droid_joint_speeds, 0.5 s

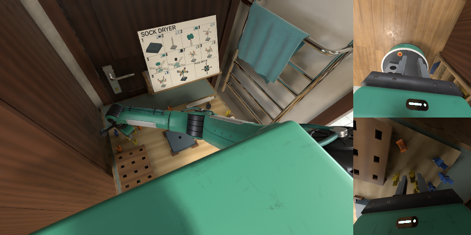R joints 44 -1 -67 61 40 -83 -65, 577 67 868, 0 1 -100, 87 50 1, 28. L joints -50 -4 27 99 -157 53 -123, 5 402 704, 0 0 -100, 100 3 0, 30. Torso joints 858. Base. Head -23 57. Camera 117 -27 1636, 50 -22 -84, -40 -92 0

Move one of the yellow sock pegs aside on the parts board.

[0.00, -0.01, 0.00, -0.02, 0.00, 0.01, -0.01, 0.93, 0.00, 0.00, 0.00, 0.00, 0.00, 0.00, 0.00, 0.73, 0.000, 0.000, 0.000, 0.000, 0.00, 0.00]
